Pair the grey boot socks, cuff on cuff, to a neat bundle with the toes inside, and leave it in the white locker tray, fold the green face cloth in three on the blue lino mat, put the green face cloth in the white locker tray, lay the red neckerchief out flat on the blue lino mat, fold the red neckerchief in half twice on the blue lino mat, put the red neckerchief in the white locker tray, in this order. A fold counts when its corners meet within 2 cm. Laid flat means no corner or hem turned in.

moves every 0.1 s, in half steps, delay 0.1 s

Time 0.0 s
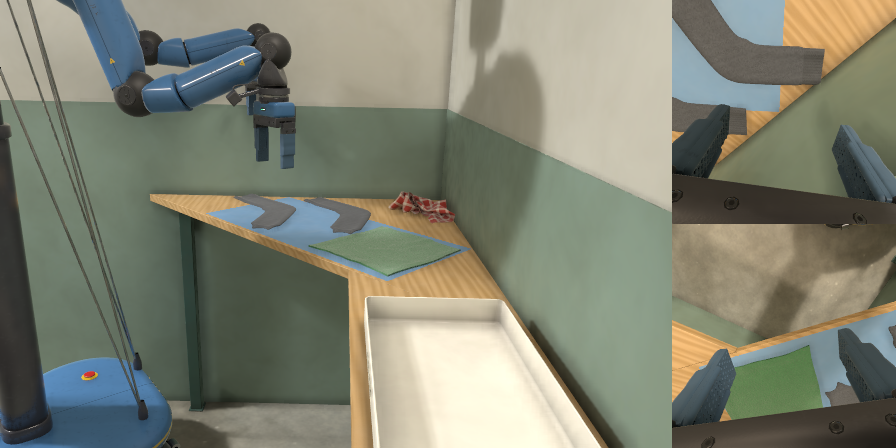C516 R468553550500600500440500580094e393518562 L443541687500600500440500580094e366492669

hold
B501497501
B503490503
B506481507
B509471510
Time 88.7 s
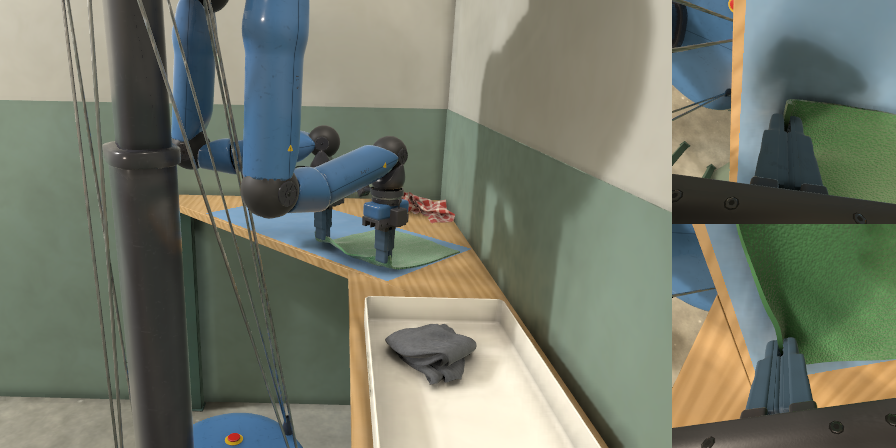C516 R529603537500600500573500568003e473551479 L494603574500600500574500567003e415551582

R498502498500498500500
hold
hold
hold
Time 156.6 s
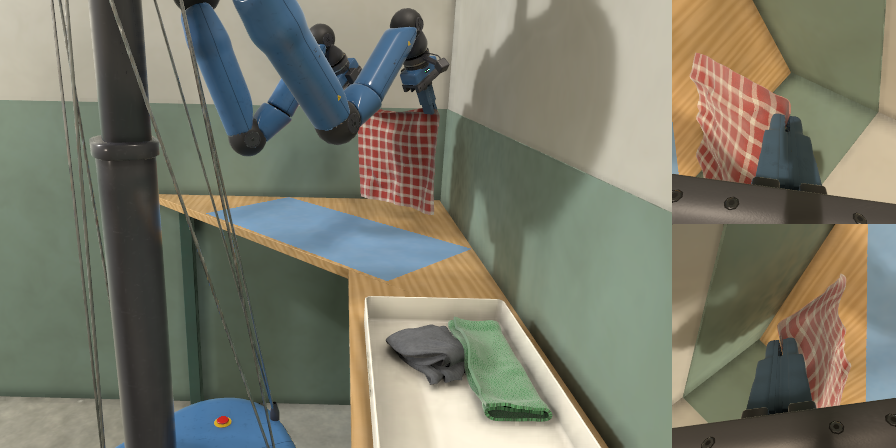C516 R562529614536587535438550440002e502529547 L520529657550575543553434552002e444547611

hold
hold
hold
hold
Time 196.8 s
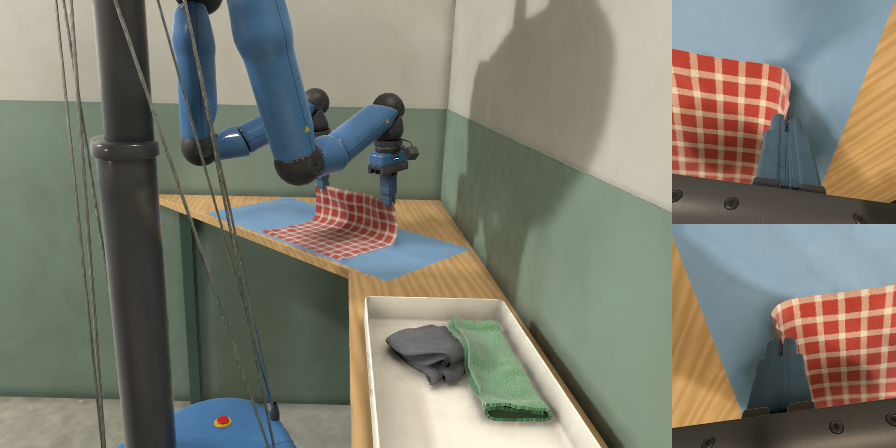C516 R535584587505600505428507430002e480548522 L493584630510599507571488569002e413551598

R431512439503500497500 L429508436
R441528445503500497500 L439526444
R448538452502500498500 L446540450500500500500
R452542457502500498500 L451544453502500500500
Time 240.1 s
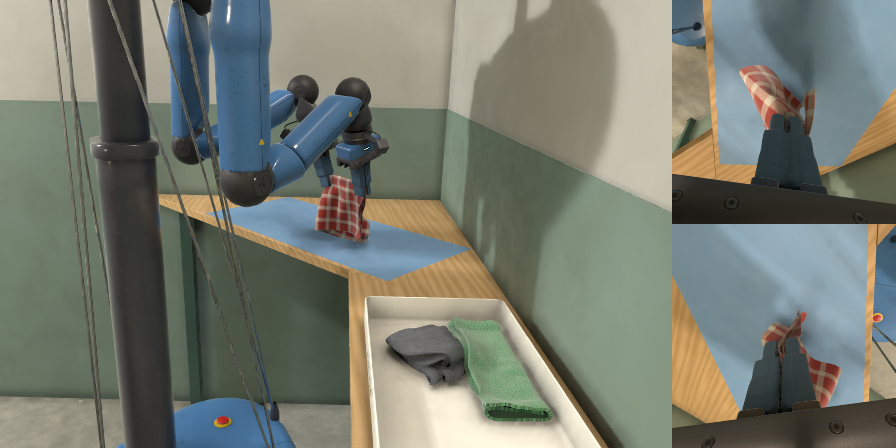C516 R518571564515596525431528433006e460552499 L498571584530595495568483571003e411551601

R541466446504476481500 L525466427503478487500
R525480466503486487500 L514480452502486491500
R508494488501496496500 L503492485
L498498500
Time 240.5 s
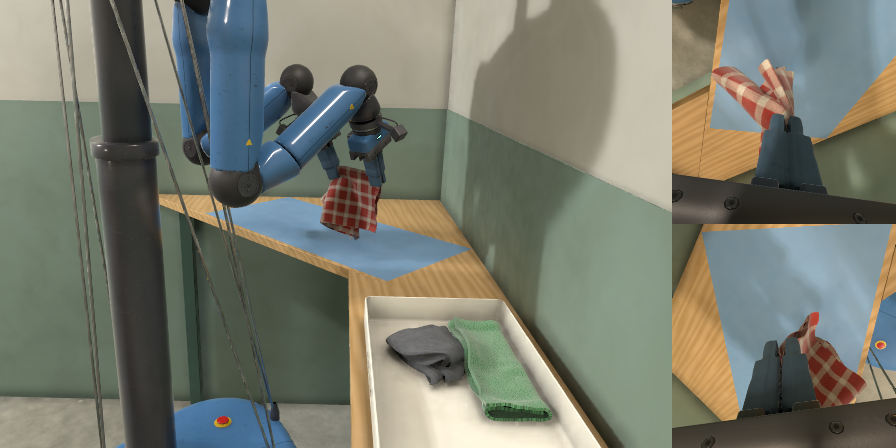C516 R526564554523592532447539425006e456551496 L502564571540592503554474580003e418552600

hold
L500500502498500500500
hold
hold
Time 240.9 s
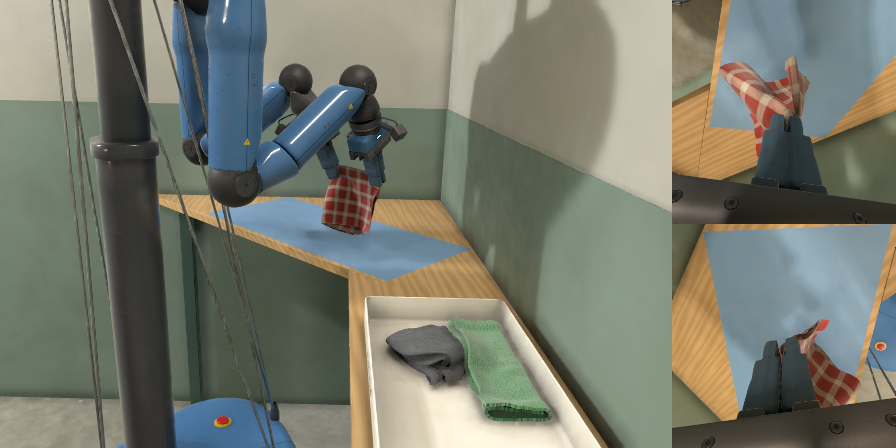C516 R525564554523592532447539425006e456551496 L502564571540592502554475580003e418552600

hold
hold
hold
hold
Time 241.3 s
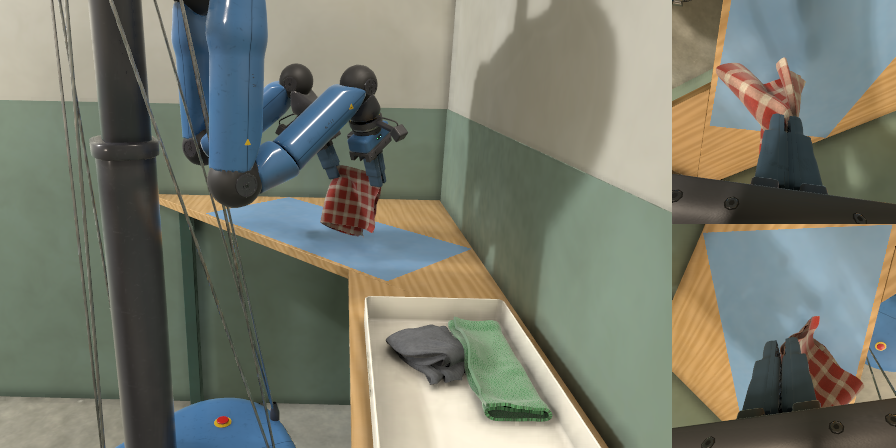C516 R525564554523592532447539425006e456551496 L502564570540592502554475580003e418552600

hold
hold
hold
hold
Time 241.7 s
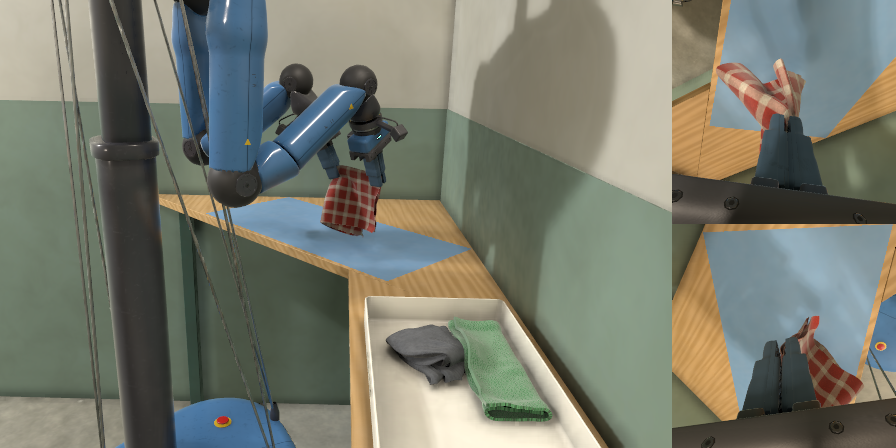C516 R525564554523592532447539425006e456551496 L502564571540592502554475580003e418552600

hold
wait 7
B500499498
B501495492
B503489483
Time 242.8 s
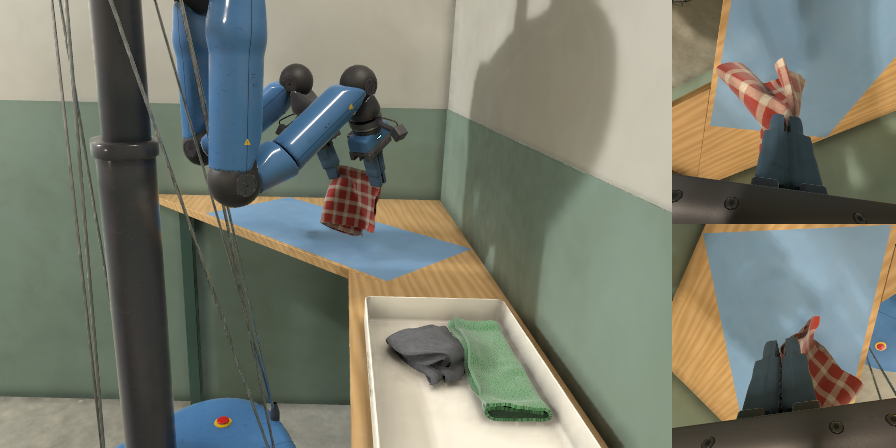C516 R526564554523592531447539425006e456551496 L502564570540592502554475580003e418552600

B504483473
B505477464
B506471455
B507466447
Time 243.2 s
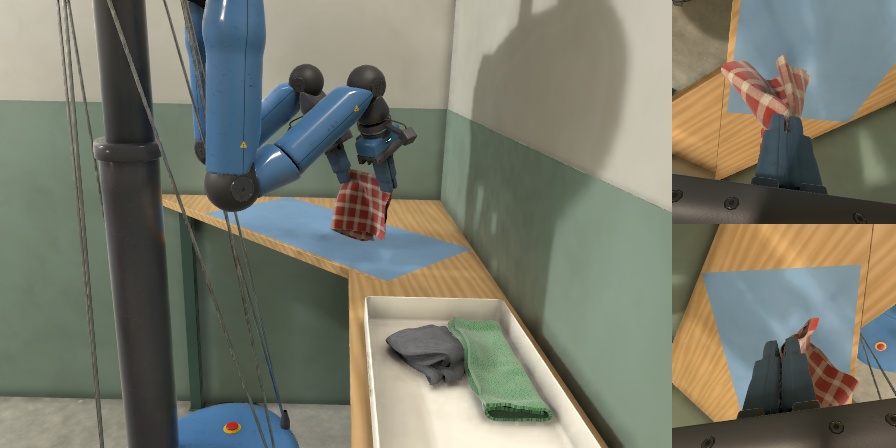C516 R531564537526592529440539430006e457551488 L510564556540592498561475575003e427552594

B507462440
B508459434
B508456429
B508453425
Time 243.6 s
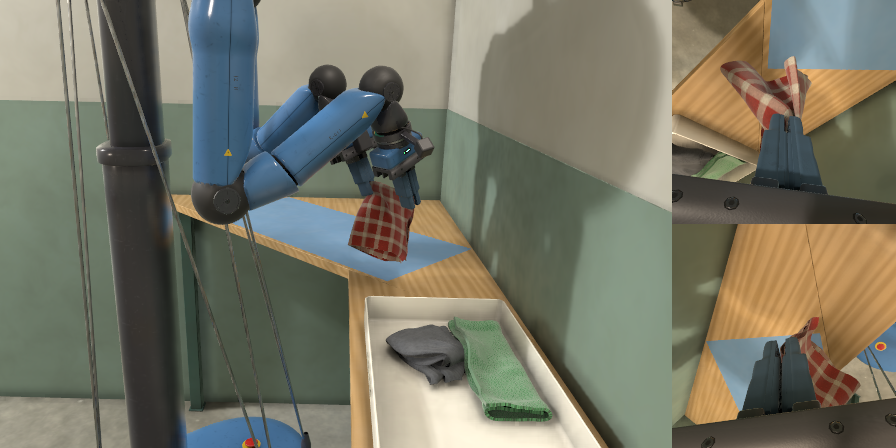C516 R538564502531592524428539443006e456551469 L520564524538592490575475562003e445552578

B509450423
B509449421
B509450421
B508451422
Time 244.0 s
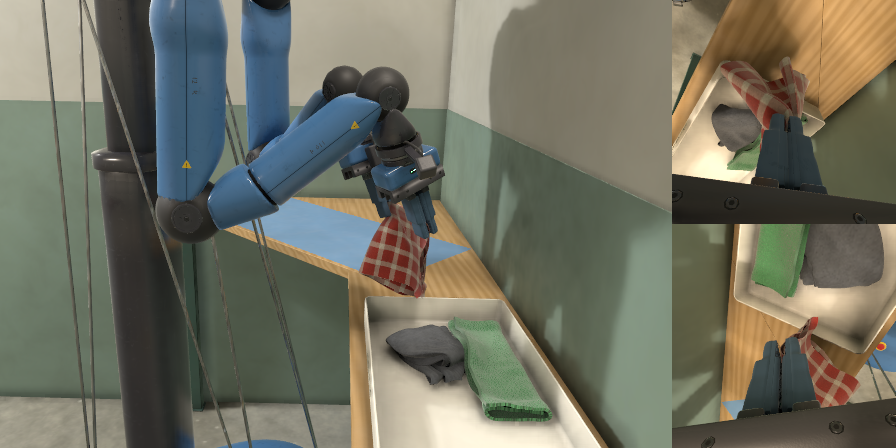C516 R537564456536592516416539462006e449551444 L525564482535592482587475542003e465552553

B508452424
B508454427
B508457432
B508461438
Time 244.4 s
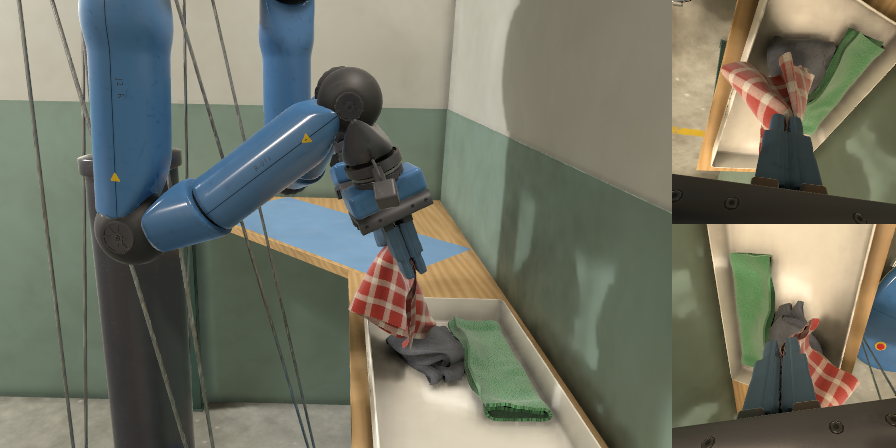C516 R525564414538592507410539482006e437551422 L520564442530592474594475521003e478552525

R498498502 B507465444
B506470452
R499498504498500500500 B505475460
B504481469
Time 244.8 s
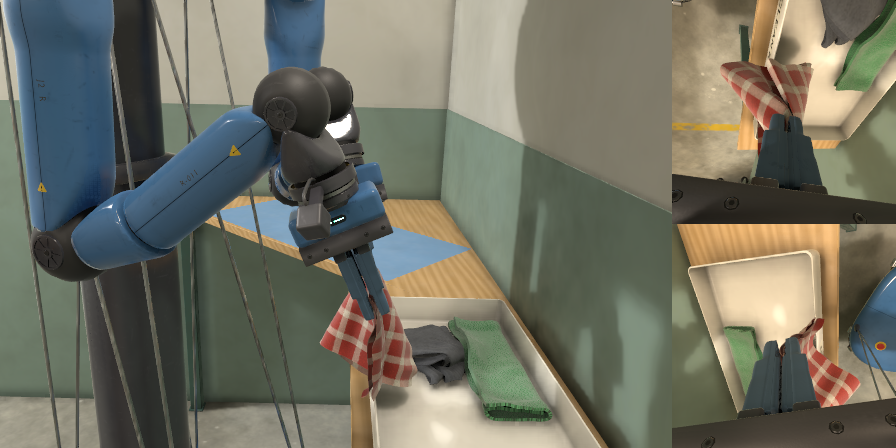C516 R511564386539592501408539497006e424551408 L510564414525592470597475505003e483552502

B503487478
B502493488
hold
hold
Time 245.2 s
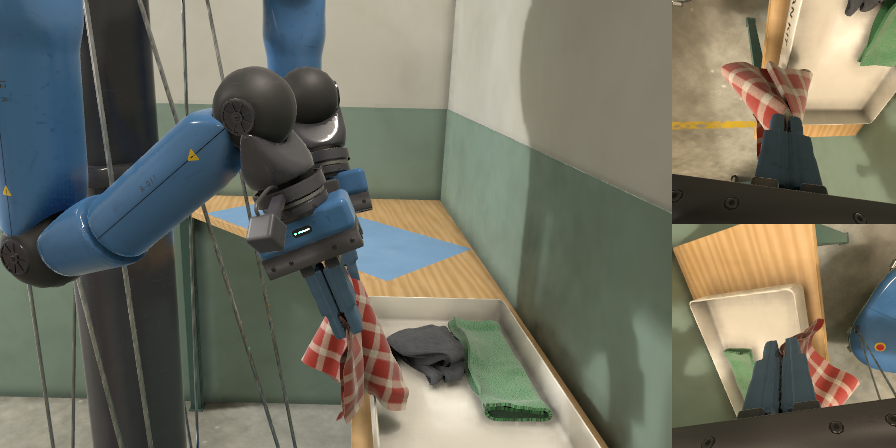C516 R505564377539592498408539502006e419551403 L506564406524592468597475500003e484552493

hold
hold
hold
hold
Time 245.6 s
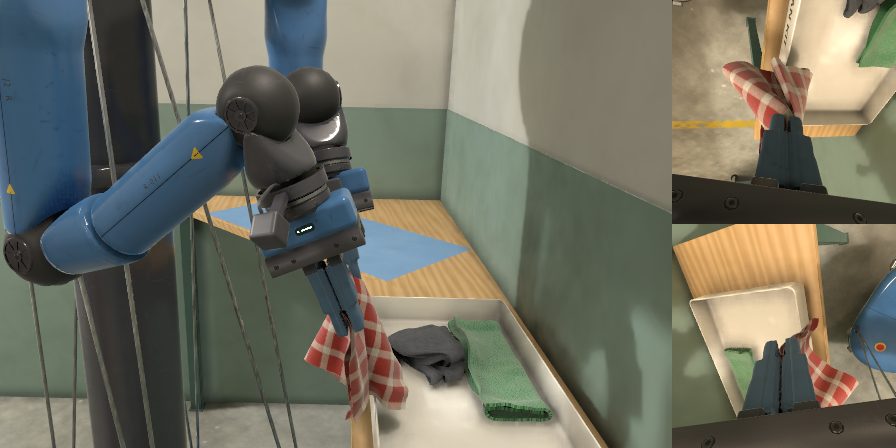C516 R506564378539592498408539502006e419551403 L506564407524592468597475500003e484552493

hold
hold
hold
hold
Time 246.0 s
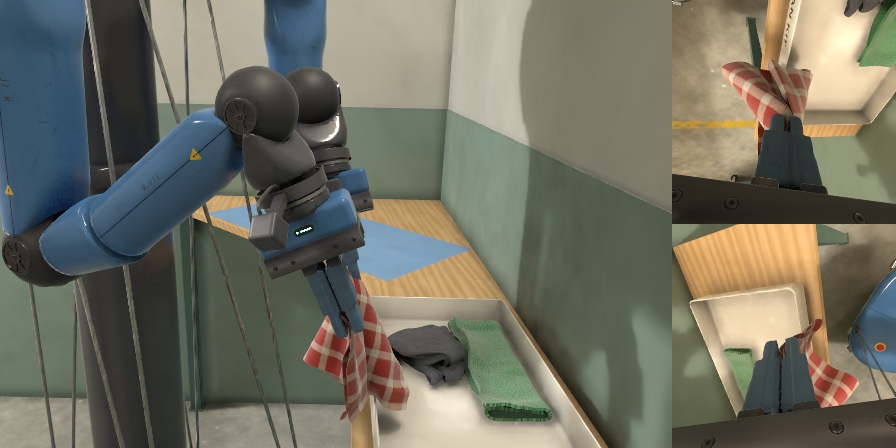C516 R506564378539592498408539502006e419551403 L506564406524592468597475500003e484552493

hold
hold
hold
hold
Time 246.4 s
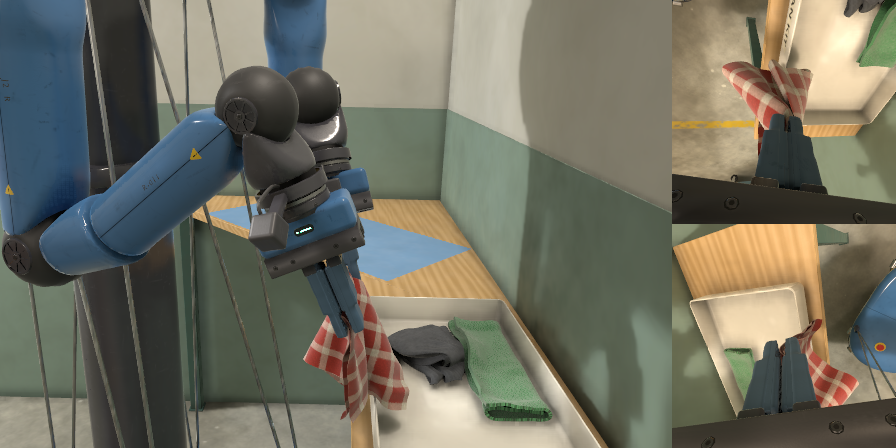C516 R506564378539592498408539502006e419551403 L506564406524592468597475500003e484552493

hold
hold
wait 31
R502464502497502488500 L502464502487502497500
R506430507495504477500 L510430506477504491500
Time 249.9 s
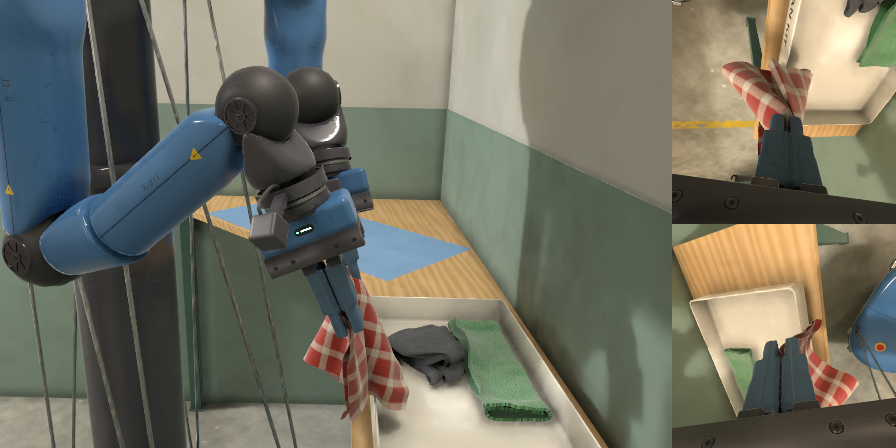C516 R506563378540592498408540502006e419551403 L506563406524591467597475500003e484552493

R519436520499508478500 L529436520486510483500
R534458532507514484500 L550458532498514474500
R544472540512518489500 L566472539506516470500
R546482541512518491490 L568482538508516472500
